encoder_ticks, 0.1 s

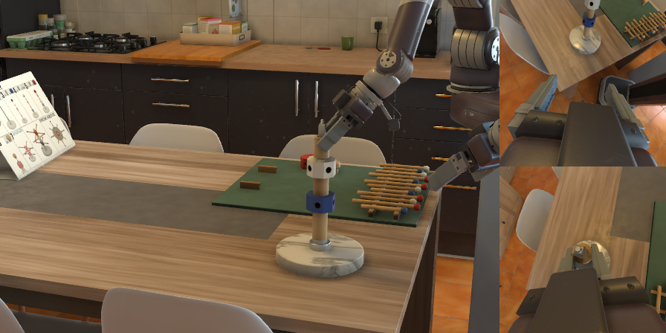R joints -20 21 32 96 86 -28 -49, 549 -125 1019, 60 -29 -74, -42 -91 1, 33. L joints 28 41 26 63 -135 -78 46, 516 260 1041, 8 -74 -67, -100 -9 -1, 94. Torso joints 765. Base. Camera 1432 1230 1445, -44 -85 -29, -89 46 -1
1822,2292,2415,3138,3029,1724,1487,33,2370,2518,2338,2761,507,1161,2573,94,765,0,0,2048

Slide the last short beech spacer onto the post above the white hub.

1822,2295,2428,3131,3011,1724,1507,23,2370,2519,2338,2761,507,1161,2573,94,765,0,0,2048
